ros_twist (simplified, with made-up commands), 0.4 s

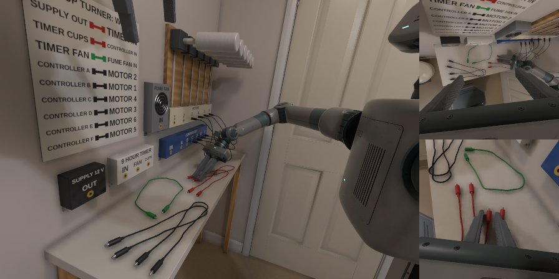R 616 -224 19, 32 63 -71, 89 -45 0, 26. L 593 162 514, 18 -49 -85, 0 -87 50, 128. Base. Camera 336 510 403, 31 -92 -25, -93 -34 10

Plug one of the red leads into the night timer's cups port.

right_twist: {linear: {x: 0.001, y: 0.001, z: -0.001}, angular: {x: 0.00, y: 0.01, z: 0.00}}
right_gripper: {position: 0.000}
left_twist: {linear: {x: 0.000, y: -0.001, z: 0.000}, angular: {x: 0.00, y: 0.00, z: 0.00}}
left_gripper: {position: 0.128}
cmd_vel: {linear: {x: 0.000, y: 0.000}, angular: {z: 0.000}}
